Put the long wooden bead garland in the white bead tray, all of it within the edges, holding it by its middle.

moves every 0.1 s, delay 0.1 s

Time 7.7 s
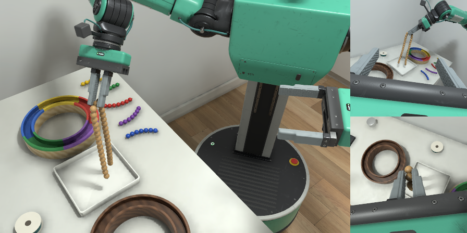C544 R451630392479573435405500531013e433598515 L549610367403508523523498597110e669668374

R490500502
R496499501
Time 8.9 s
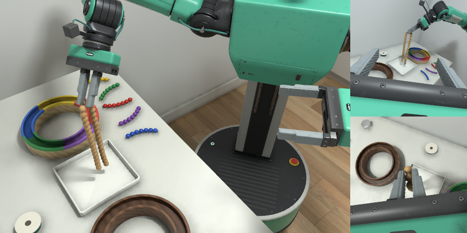C544 R446631392477573435405499532013e432601516 L549610367403508523523498597110e669668374

hold
hold
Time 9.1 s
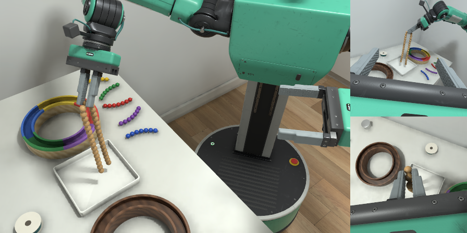C544 R446631392477573435405499532013e432601516 L549610367403508523523498597110e669668374

hold
hold
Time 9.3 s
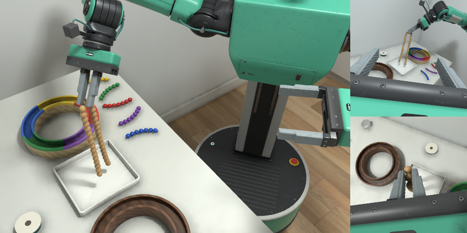C544 R446631392477573435405499532013e432601516 L549610367403508523523498597110e669668374

hold
hold
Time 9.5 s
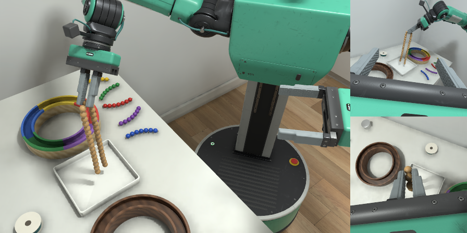C544 R446631392477573435405499532013e432601516 L549610367403508523523498597110e669668374

hold
hold
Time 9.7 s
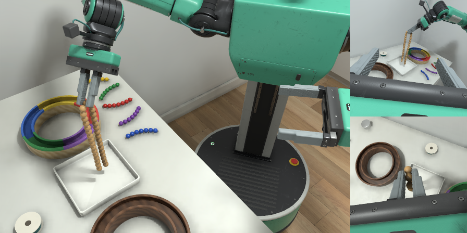C544 R446631392477573435405499532013e432601516 L549610367403508523523498597110e669668374

hold
hold
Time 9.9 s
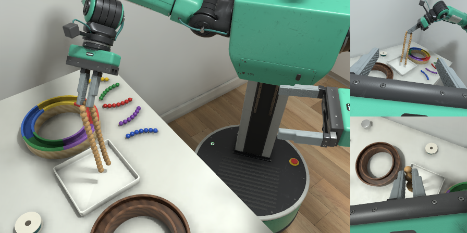C544 R446631392477573435405499532013e432601516 L549610367403508523523498597110e669668374

hold
hold
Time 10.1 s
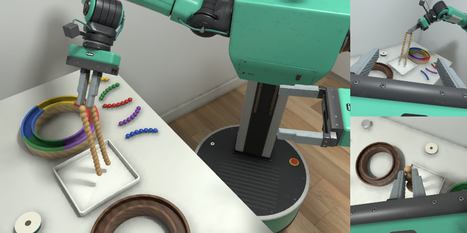C544 R446631392477573435405499532013e432601516 L549610367403508523523498597110e669668374

hold
hold
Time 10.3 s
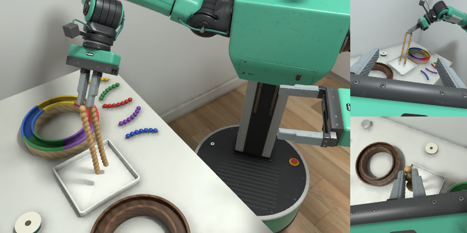C544 R446631392477573435405499532013e432601516 L549610367403508523523498597110e669668374

hold
hold
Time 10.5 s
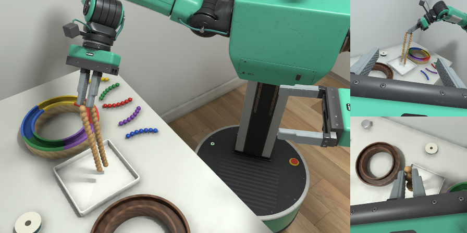C544 R446631392477573435405499532013e432601516 L549610367403508523523498597110e669668374

hold
hold
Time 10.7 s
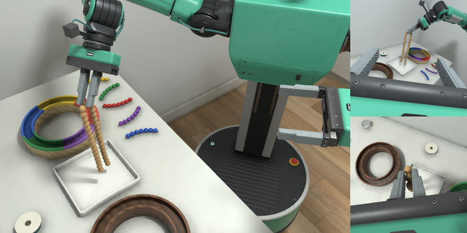C544 R446631392477573435405499532013e432601516 L549610367403508523523498597110e669668374

hold
hold
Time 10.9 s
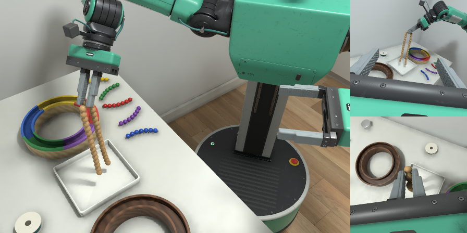C544 R446631392477573435405499532013e432601516 L549610367403508523523498597110e669668374

hold
hold
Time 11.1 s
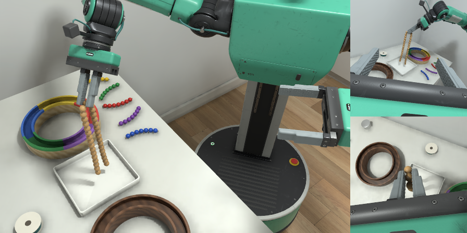C544 R446631392477573435405499532013e432601516 L549610367403508523523498597110e669668374

hold
hold
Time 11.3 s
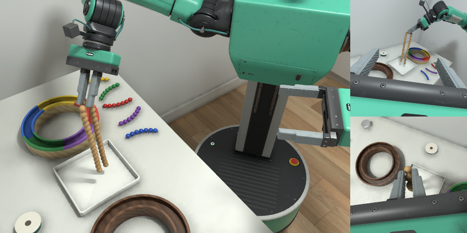C544 R446631392477573435405499532013e432601516 L549610367403508523523498597110e669668374

hold
hold
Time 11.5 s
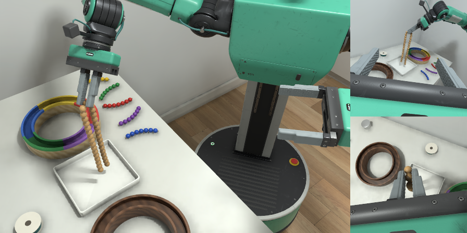C544 R446631392477573435405499532013e432601516 L549610367403508523523498597110e669668374

hold
hold
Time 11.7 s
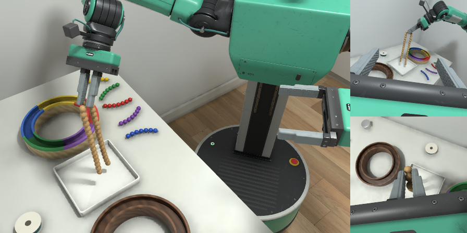C544 R446631392477573435405499532013e432601516 L549610367403508523523498597110e669668374

hold
hold
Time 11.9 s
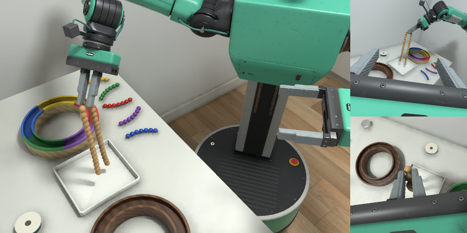C544 R446631392477573435405499532013e432601516 L549610367403508523523498597110e669668374

hold
hold
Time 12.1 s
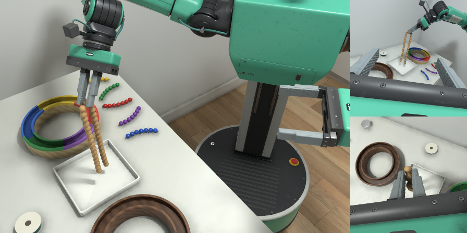C544 R446631392477573435405499532013e432601516 L549610367403508523523498597110e669668374

hold
hold
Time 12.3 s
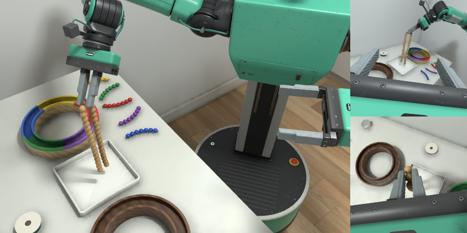C544 R446631392477573435405499532013e432601516 L549610367403508523523498597110e669668374

hold
hold
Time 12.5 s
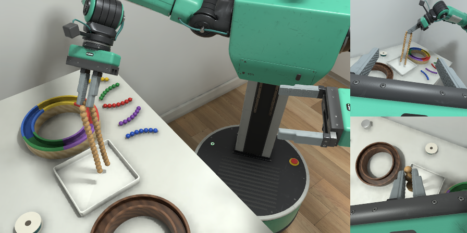C544 R446631392477573435405499532013e432601516 L549610367403508523523498597110e669668374

hold
hold
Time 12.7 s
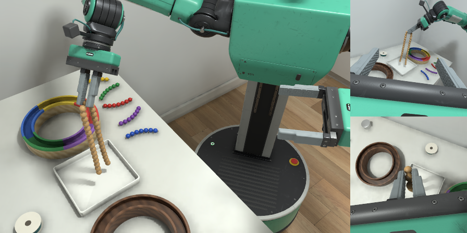C544 R446631392477573435405499532013e432601516 L549610367403508523523498597110e669668374

hold
hold
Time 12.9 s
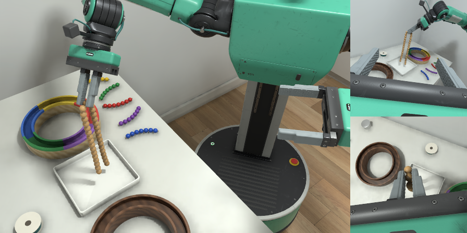C544 R446631392477573435405499532013e432601516 L549610367403508523523498597110e669668374

hold
hold
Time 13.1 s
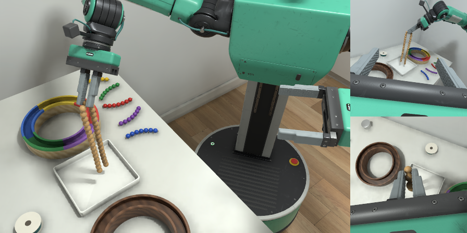C544 R446631392477573435405499532013e432601516 L549610367403508523523498597110e669668374

R502502500
R502508500
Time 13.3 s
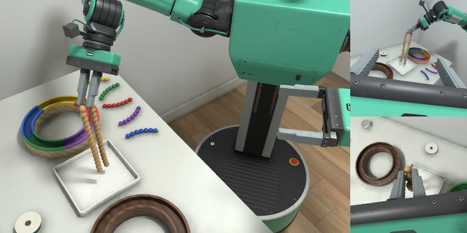C544 R446631392477573435405499532013e432601516 L549610367403508523523498597110e669668374

R504517500500500499500e498505495
R506524499501500499500e497506494
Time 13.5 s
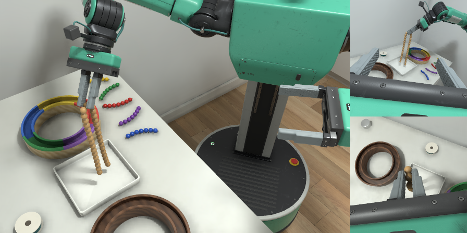C544 R446632392477573435405499532013e432601516 L549610367403508523523498597110e669668374

R506533498
R506539497501500500500
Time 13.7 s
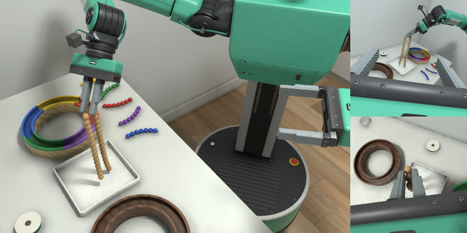C544 R447638392478573436405500532013e431603515 L549610367403508523523498597110e669668374

R506542497502500499500
R506543498
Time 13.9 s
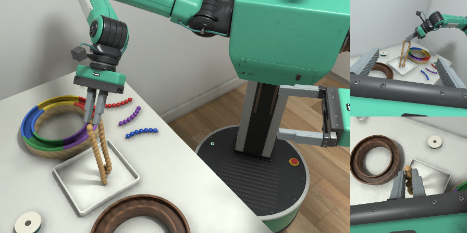C544 R448646391478574436405500533013e431604514 L549611367403508523523498597110e669668374

R503543499502500500500
R501544499502500499500
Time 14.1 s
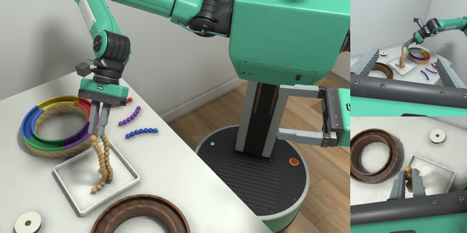C544 R449656390478575438405500533013e430605512 L549610367403508523523498597110e669668374

R498543500
R494542501501500500500
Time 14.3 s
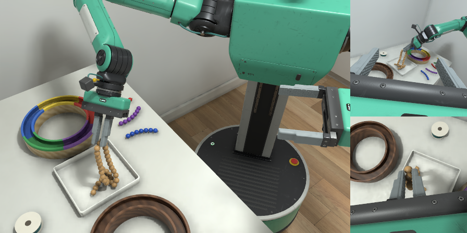C544 R449665389479576439406500533013e430605509 L549610367403508523523498597110e669668374

R489541503502500500500
R485540504502500499500
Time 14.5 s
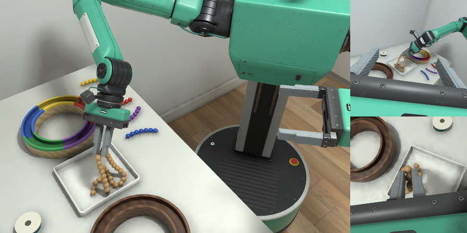C544 R448675389479577439406500533013e429607507 L549611367403508523523498597110e669668374

R480536506501500499500
R476533508501500500500
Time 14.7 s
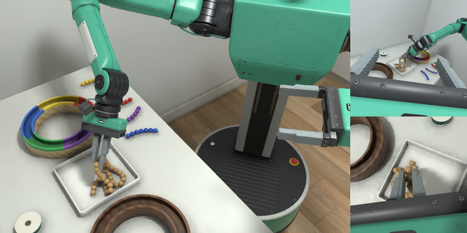C544 R444684390479578441406500533013e429609506 L549611367403508523523498597110e669668374

R474528509502500500500
R475523509
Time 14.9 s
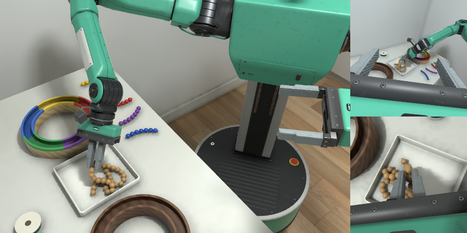C544 R439692391480578441405500533013e428612507 L549611367403508523523498597110e669668374

R479517509501500500500
R483512508
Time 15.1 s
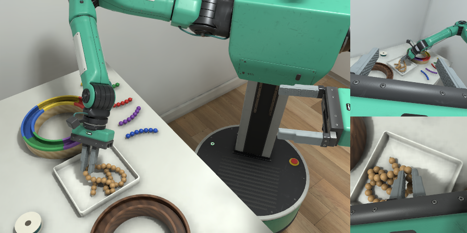C544 R433697393480579442405500533013e428614508 L549610367403508523523498597110e669668374

R489507505
R493504503501500500500
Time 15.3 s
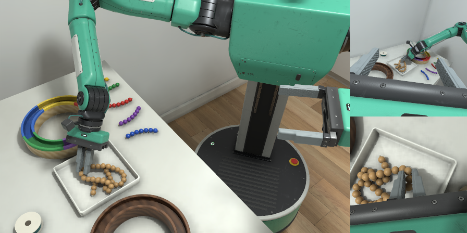C544 R429700394480579443405500532013e427616509 L549610367403508523523498597110e669668374

R497501502
hold
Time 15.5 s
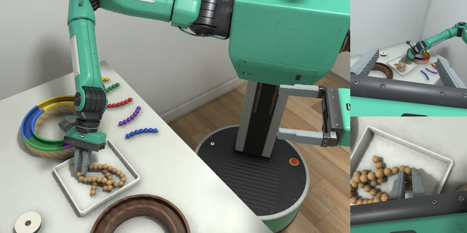C544 R428702395480580443405500532013e427616509 L549610367403508523523498597110e669668374

hold
R501499501500500500523
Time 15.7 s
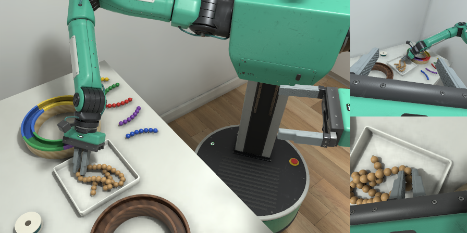C544 R427702395480580443405499532013e427616509 L549611367403508523523498597110e669668374

hold
hold
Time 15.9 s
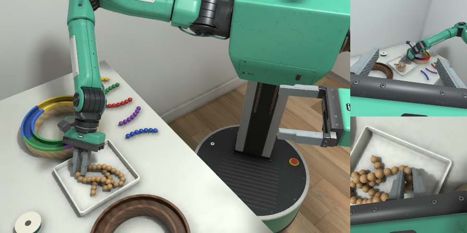C544 R427702395480580443405499532026e427616509 L549610367403508523523498597110e669668374

hold
R501497501
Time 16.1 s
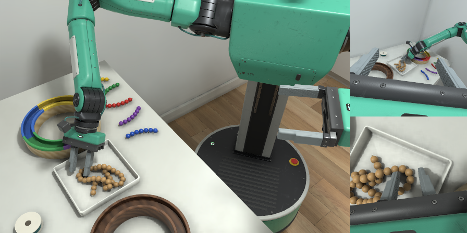C544 R427702395480580443405499532036e427616509 L549611367403508523523498597110e669668374

R502493502
R502487503
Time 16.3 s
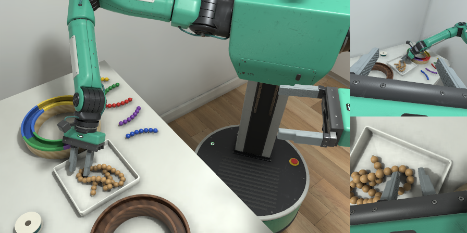C544 R427701395480580443405499532036e427616509 L549611367403508523523498597110e669668374

R503477506499500500500e501507516
R504467509499500500540e501516525
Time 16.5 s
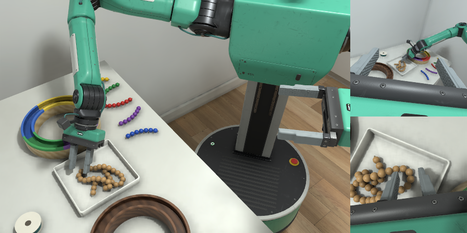C544 R427698396480580443405499532036e428617511 L549611367403508523523498597110e669668374

R506459514499500500540
R507457517499500501540
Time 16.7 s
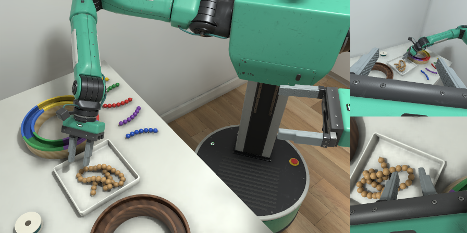C544 R428691398480579443405500532049e428621517 L549610367403508523523498597110e669668374

R508460518499500501540
R507466517500500500532
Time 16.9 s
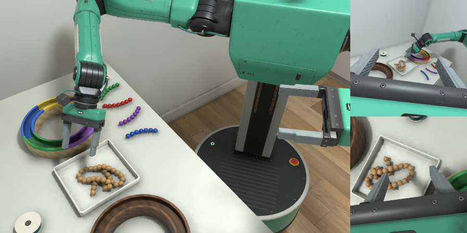C544 R430682402480579442405500532088e428629524 L549610367403508523523498597110e669668374

R506476513
R504485509
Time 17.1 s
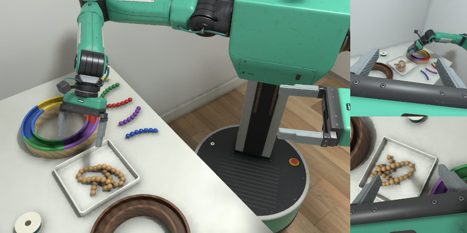C544 R431675405480579442405500532110e430638529 L549610367403508523523498597110e669668374

R502493505
R501497503500500501500
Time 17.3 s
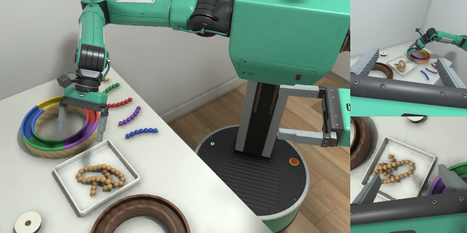C544 R431673407480579442405500532110e430642530 L549611367403508523523498597110e669668374

hold
hold
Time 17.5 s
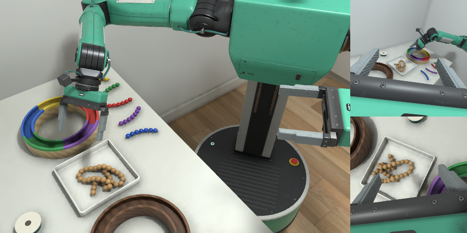C544 R431673407480579442405500532110e430643530 L549611367403508523523498597110e669668374

hold
hold
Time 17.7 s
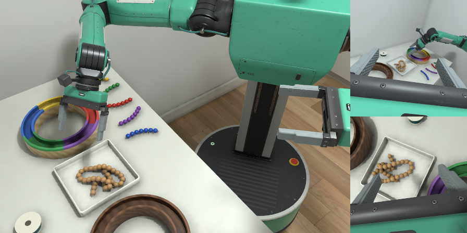C544 R431673407480579442405499532110e431643530 L549610367403508523523498597110e669668374

hold
hold
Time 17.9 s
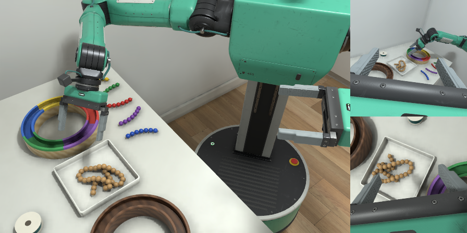C544 R431673407480579442405499532110e431643530 L549610367403508523523498597110e669668374

hold
hold
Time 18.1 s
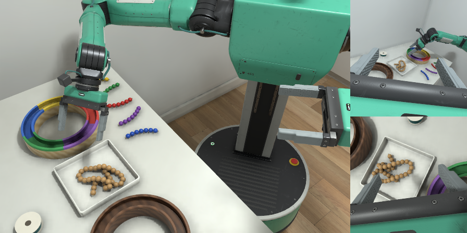C544 R431673407480579442405499532110e431643530 L549610367403508523523498597110e669668374

hold
hold
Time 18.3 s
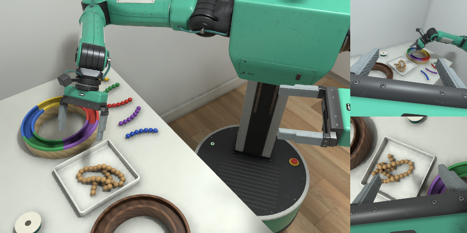C544 R431673407480579442405499532110e431643530 L549610367403508523523498597110e669668374

done
